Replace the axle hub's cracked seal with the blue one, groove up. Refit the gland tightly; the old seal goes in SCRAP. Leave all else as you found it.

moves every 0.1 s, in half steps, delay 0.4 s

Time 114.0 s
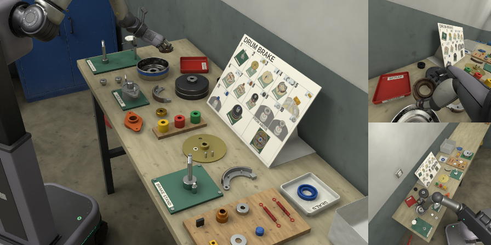C535 R488685649537579549580500440033t507508604i517571606m505538553r491536546e427589612

R576568552500462500500
R548588533500468500500
R523586514500478500500
R510566503503486499500
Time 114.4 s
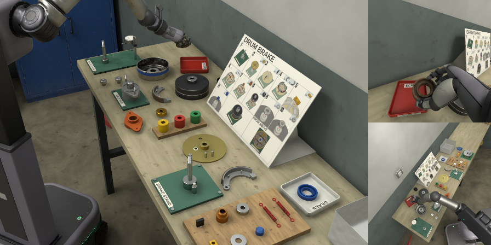C535 R504686660526579555590500457034t510507604i516570606m505538553r491536546e434599613

R501538498503492499500
R498516499
hold
hold
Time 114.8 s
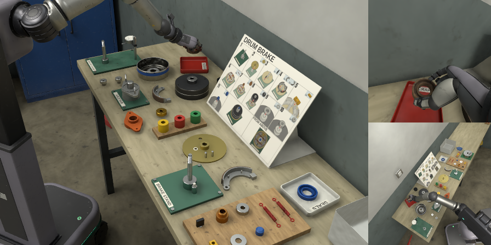C535 R512699666516579559596500473034t514507605i511570605m505538553r491536546e442614611

Rt500533493i505469493
hold
hold
hold
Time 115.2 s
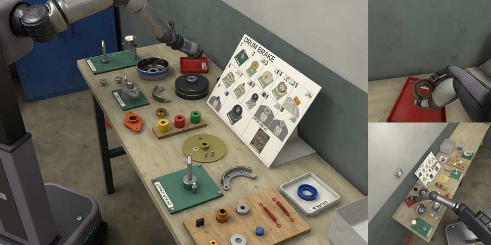C535 R512703666515579560597500475034t515507605i511570605m505538553r491536546e443616610

R496498501
hold
hold
R499510504
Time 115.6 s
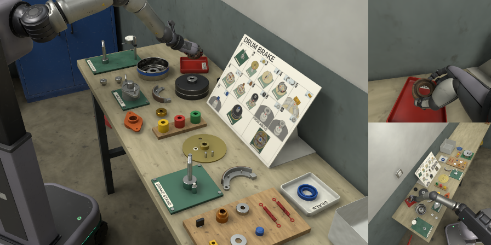C535 R512703666515579560597500475034t513507605i513570605m505538553r491536546e443616610

R502526507
R504546508
R504558508
R501556504
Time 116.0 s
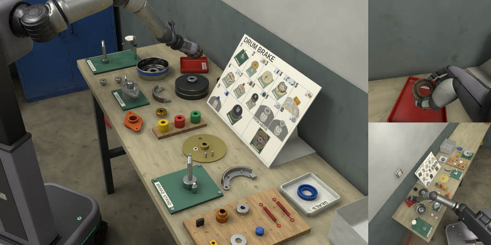C535 R512703666515579560597500475034t512507605i513570605m505538553r491536546e443616610

R499546502
R498526499
hold
hold
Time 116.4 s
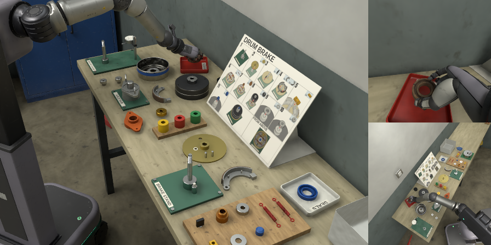C535 R512710668515579560597501475034t512507605i513570605m505538553r491536546e443625612

hold
R498498499
Rt504533493
Rt502517498i501484498
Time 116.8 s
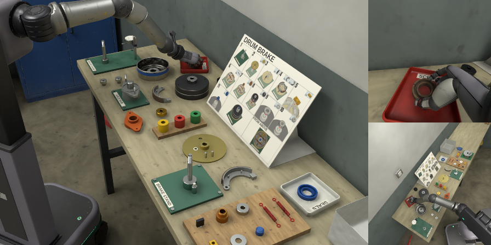C535 R513715668515579560597500475034t512507605i513570605m505538553r491536546e443628612

Rt499500500i500499500
Rt499499500i500501500
Rt499498500i500502500
Rt500497500i500503500
Rt500492499i500508500m500499502r500499502
